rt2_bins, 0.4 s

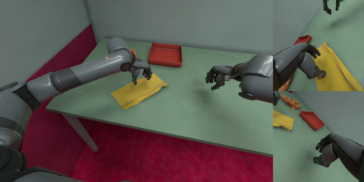R 616 -238 105, 7 2 -100, 96 27 8, 26, tips 17 26 123, 25 68 125, 6 68 125, -15 69 121. L 600 97 81, -1 -1 -100, -72 69 0, 59, tips 17 -9 123, 27 -84 125, 6 -85 125, -16 -85 121. Base. Head 13 49. Camera 127 17 534, 64 14 -75, 22 -98 0

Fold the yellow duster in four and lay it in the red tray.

0 128 128 128 128 128 128 184 128 128 128 128 128 128 128 128 128 128 128 128 126 127 106 128 126 128 98 128 128 128 128 128 128 128 128 128 128 128 128 128 128 128 128 128
